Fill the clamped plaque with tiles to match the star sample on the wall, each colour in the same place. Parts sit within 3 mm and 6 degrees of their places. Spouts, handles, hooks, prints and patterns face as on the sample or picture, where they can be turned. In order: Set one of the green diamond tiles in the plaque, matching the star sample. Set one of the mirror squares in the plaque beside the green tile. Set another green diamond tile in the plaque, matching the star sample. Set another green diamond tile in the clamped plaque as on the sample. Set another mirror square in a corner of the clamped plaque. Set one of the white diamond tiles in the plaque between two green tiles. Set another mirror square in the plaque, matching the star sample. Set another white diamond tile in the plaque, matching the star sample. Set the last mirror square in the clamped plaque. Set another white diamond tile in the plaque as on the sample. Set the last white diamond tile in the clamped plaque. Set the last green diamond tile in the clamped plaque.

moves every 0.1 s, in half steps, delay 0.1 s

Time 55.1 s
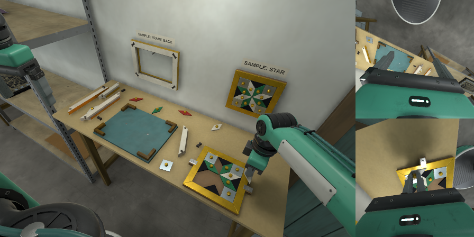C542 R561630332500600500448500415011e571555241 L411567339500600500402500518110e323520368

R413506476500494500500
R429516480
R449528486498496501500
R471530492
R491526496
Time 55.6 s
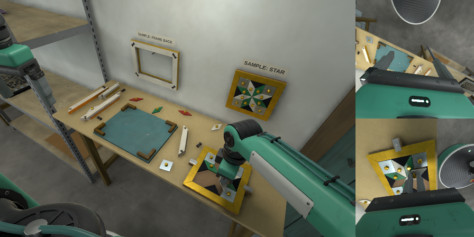C542 R541634327500600500452500412011e571555241 L411567339500600500402500518110e323520368

hold
R499502498
hold
hold
R498500501502498499500
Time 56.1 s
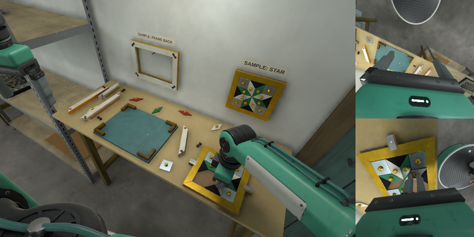C542 R540638326500600500452500412011e571556242 L411567339500600500402500518110e323520368

R497504502
R496506500500498500500
R497506499
R499506498
R498506497
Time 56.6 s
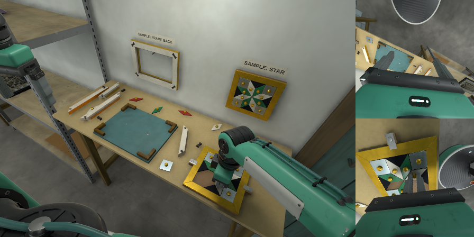C542 R540639327500600500454500411011e571556242 L411567339500600500402500518110e323520368

R498504497
hold
hold
R499500498500500500511
hold
hold
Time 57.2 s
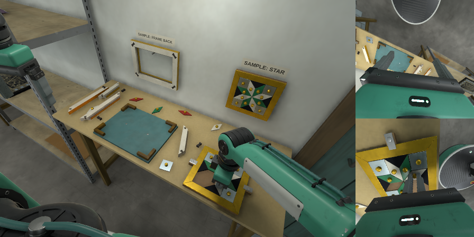C542 R540640326500600500453500411017e571556242 L411567339500600500402500518110e323520368

hold
R499490498
R499476498
R488462503500502500500
R470454509500504500500
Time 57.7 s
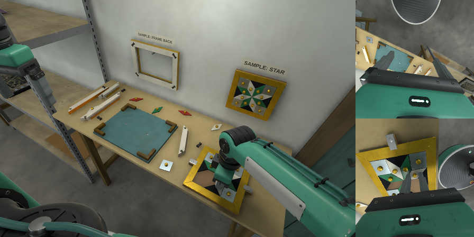C542 R540638326500600500453500412022e571556242 L411567339500600500402500518110e323520368

R449460520500508500500
R428472528500510500500
R414486532500510500500
R409492535500510500500
R407496536500512500500
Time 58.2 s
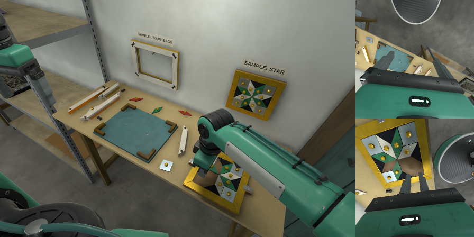C542 R523630333500600500447500415022e571560251 L411567339500600500402500518110e323520368

R407498536500512500500
R409500535500510500500e484538597
R413500534502510499500e478534595
R424508530502510499500e475530586
R441520522500508500500
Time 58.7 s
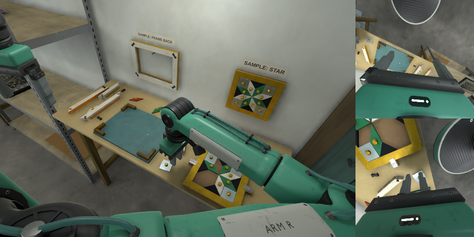C542 R500631343500600500438500421022e568571276 L411567339500600500402500518110e323520368

R463528513
R482526504
R496516500
R499506498
hold
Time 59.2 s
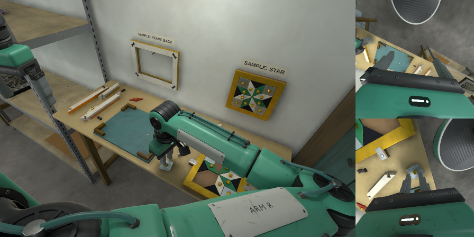C542 R493636345500600500436500423022e565576285 L411567339500600500402500518110e323519368

hold
R496514498
R496528498500498500500
R496528498
R499518498
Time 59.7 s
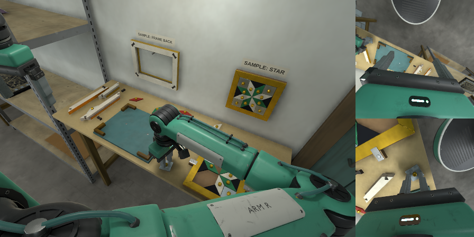C542 R493641345500600500437500422022e564577285 L411567339500600500402500518110e323520368

R499508498
hold
hold
R497498499500500500478
hold
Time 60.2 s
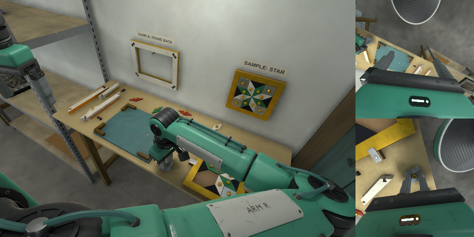C542 R493643345500600500437500422020e564578285 L411567339500600500402500518110e323520368

hold
hold
R499488498
R499468498
R510452494502502499500
R530448484500508500500
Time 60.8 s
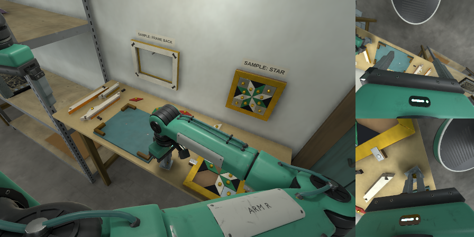C542 R493638345500600500437500422011e564578285 L411567339500600500402500518110e323520368

R554458474500512500500
R578474462500514500500
R590488455500516500500
R594494454500518500500
R583506459500516500500
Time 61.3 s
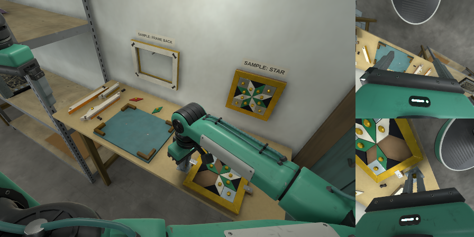C542 R511631337499600500428500431011e570568267 L411567339500600500402500518110e323520368

R566520469499512498500
R540528480499508498500
R516526492
R502518496
R499508498
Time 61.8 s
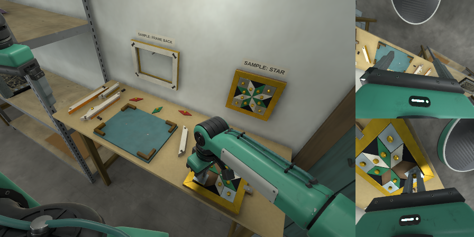C542 R524637331500600500423500437011e571562252 L411567339500600500402500518110e323520368

hold
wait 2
R497500499
R496502500
R497506499
R497506499
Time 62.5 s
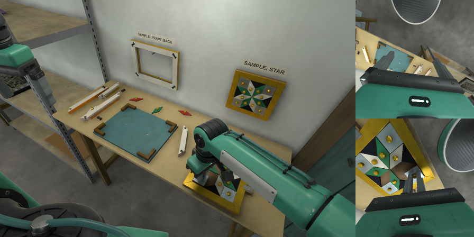C542 R524638331500600500423500437011e571563253 L411567339500600500402500518110e323520368

R497506499
R496506498
hold
hold
hold
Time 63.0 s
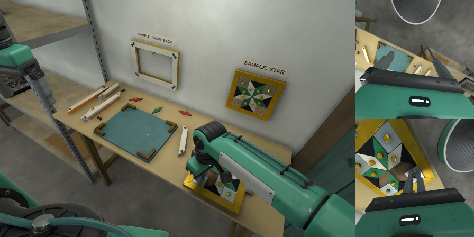C542 R524640331500600500423500437011e571563253 L411567339500600500402500518110e323520368

R497498499500500500511
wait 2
R499498498
R499496498
R499484498
R496468500
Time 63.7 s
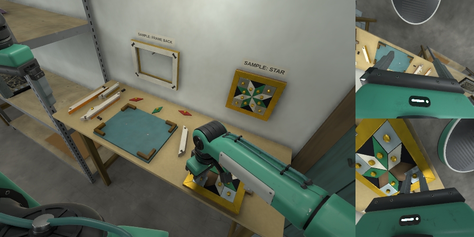C542 R524640331500600500423500437022e571563253 L411567339500600500402500518110e323520368

R483454510
R466450521
R443458537e497518568
R425468550
R414482559
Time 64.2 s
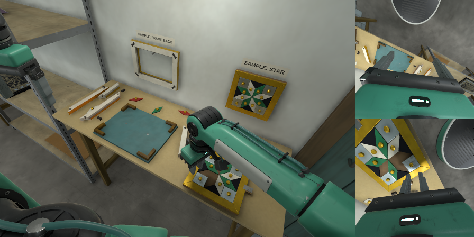C542 R517630335500600500422500437022e571564260 L411567339500600500402500518110e323520368

R413492560
R413498560
R410498560
R411498561
R411498561e447522605
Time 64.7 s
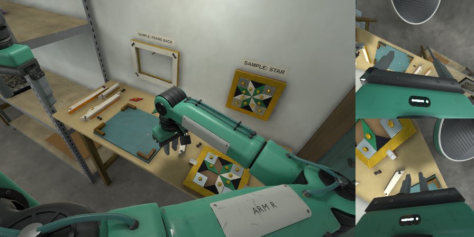C542 R494628352500600500422500437022e564575289 L411567339500600500402500518110e323520368

R412498559
R412496559
R412498559
R411498561
R411498561
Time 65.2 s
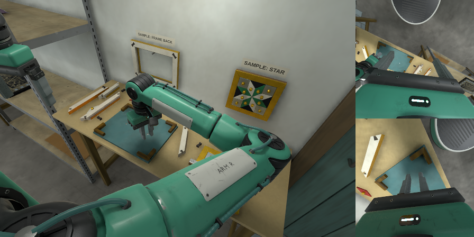C542 R471628368500600499422500437022e548580315 L411567339500600500402500518110e323519368

R413498560
R413498560
R413498560e416496565
R413498560
R413498560
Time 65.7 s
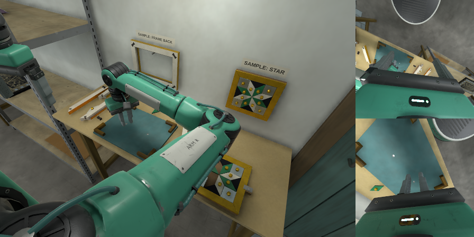C542 R447628384500600499422500437022e526582335 L411567339500600500402500518110e323519368

R412498559
R413496560
R413498560
R413498560
R413498560
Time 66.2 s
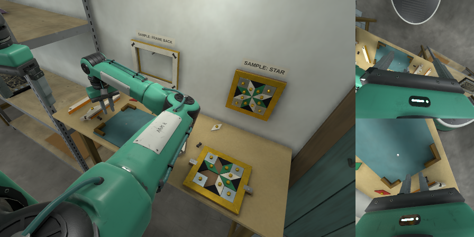C542 R424628401500600499422500437022e501580348 L411567339500600500402500518110e323519368

R414498559e388480524
R418504557e387476518
R423512554 L501498497
R440526544
R459536529
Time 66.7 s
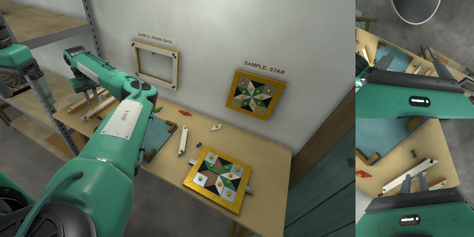C542 R401629416500600499423500437022e470575353 L411567339500600500402500518110e323519368

R483534515
R498526504
hold
R503504498
R502498499
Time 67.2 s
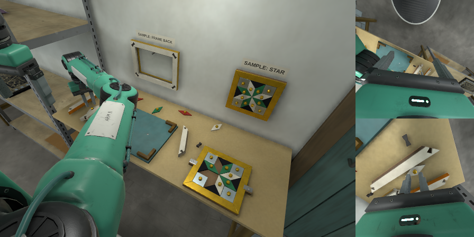C542 R396637420500600500423500437022e460577352 L411567339500600500402500518110e323519368

hold
R502500496
R503512493501498502500
R505524492
R503526493
